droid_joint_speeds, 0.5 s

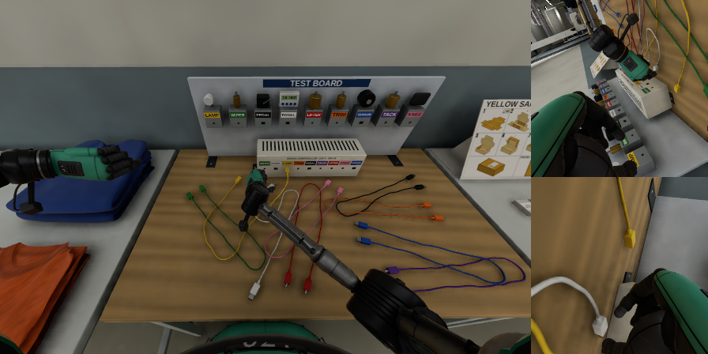R joints 29 1 -48 77 -30 -59 -6, 573 -8 32, 53 -59 -60, 70 71 -8, 15, tips 15 25 125, 15 68 125, 7 43 74, -9 40 66, -21 39 59. L joints -19 77 15 98 147 -54 -162, 490 362 234, 88 -29 -37, 34 94 7, 15, tips 15 -26 124, 15 -68 125, 7 -44 74, -10 -40 66, -21 -39 59. Torso joints 312. Base. Head 0 43. Camera 109 1 569, 69 0 -73, 0 -100 0

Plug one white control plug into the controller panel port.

[0.01, -0.02, 0.00, -0.13, -0.06, 0.08, 0.08, 0.84, 0.000, 0.000, 0.000, 0.000, 0.000, 0.000, 0.000, 0.000, 0.000, 0.000, 0.000, 0.000, 0.000, 0.000, 0.000, 0.00, 0.00, 0.00, 0.00, 0.00, 0.00, 0.00, 0.84, 0.000, 0.000, 0.000, 0.000, 0.000, 0.000, 0.000, 0.000, 0.000, 0.000, 0.000, 0.000, 0.000, 0.000, 0.000, 0.000, 0.000, 0.000, 0.000, 0.00, 0.00]
